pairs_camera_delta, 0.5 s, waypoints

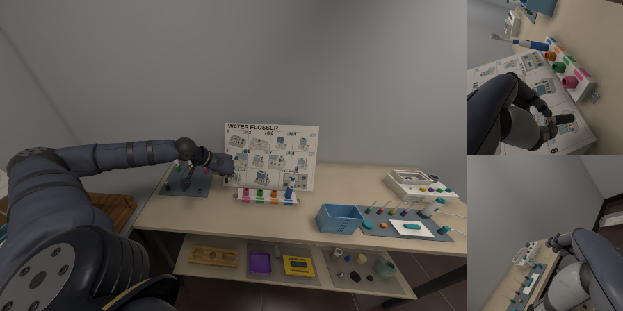R 550 299 60, -14 -40 91, 99 -11 10, 96, tips 15 -12 123, 21 106 124, 4 106 125, -13 107 122, -28 104 102. L -30 79 638, 10 37 92, -98 -11 15, 2, tips 15 -33 125, 16 -57 125, 7 -44 64, -9 -41 57, -21 -40 51. Base. Head 36 36. Camera 567, 0 -81 -59

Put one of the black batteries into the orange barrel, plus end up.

R: position x=+0 y=+0 z=+0 | L: position x=+120 y=+1 z=-17 rotation rx=-0.1 ry=+4.8 rz=+3.2 grip=-2 thumb thumb_x=+1 thumb_y=-10 thumb_z=-3 index index_x=+1 index_y=+9 index_z=-3 middle middle_x=+0 middle_y=-1 middle_z=-1 ring ring_x=-1 ring_y=-2 ring_z=-1 little little_x=+0 little_y=+0 little_z=+0 | base forward=+0 left=+0 turn_left=+0.0 | head pan=-0.1 tilt=+0.0
